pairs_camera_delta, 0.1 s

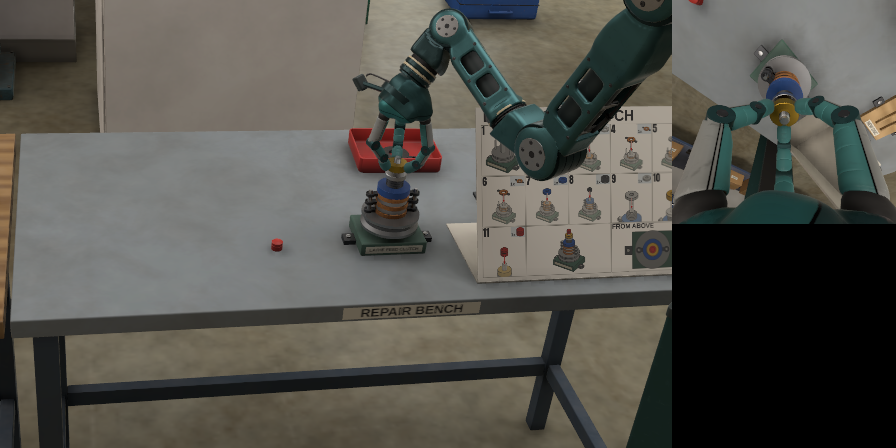R 107 -110 1942, -10 84 53, 88 -18 45, 28, tips 0 -22 152, 20 12 151, -19 11 152. Base. Camera 1087, 9 -84 -53

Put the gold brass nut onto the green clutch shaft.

position x=-1 y=+2 z=+1 rotation rx=+0.0 ry=+0.0 rz=+0.1 grip=-15 thumb thumb_x=+0 thumb_y=+23 thumb_z=-12 index index_x=-28 index_y=-13 index_z=-16 middle middle_x=+29 middle_y=-13 middle_z=-17 | base forward=+0 left=+0 turn_left=+0.0
